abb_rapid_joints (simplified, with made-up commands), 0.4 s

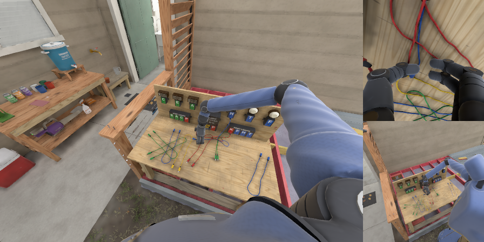R joints 79 44 -113 95 -58 -8 -32, 713 -302 28, -2 6 -100, -99 15 3, 20, tips 0 -20 158, 15 22 160, -15 23 160. Torso joints 915. Camera 139 -30 911, 68 -14 -72, -21 -98 -1
MoveAbsJ [79.3,44.4,-113.2,95.1,-58.4,-7.6,-31.9], v10, fine, tool0;
g_MoveTo 19.7;
Set_thumb [0.0,-19.8,158.0];
Set_index [15.2,22.3,159.8];
Set_middle [-15.2,22.5,160.3];
Set_torso [914.7];

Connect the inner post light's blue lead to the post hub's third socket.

MoveAbsJ [80.7,43.1,-113.8,96.4,-59.8,-9.9,-33.2], v60, fine, tool0;
g_MoveTo 24.1;
Set_thumb [0.0,-24.0,158.1];
Set_index [15.2,22.6,160.0];
Set_middle [-15.2,22.8,160.4];
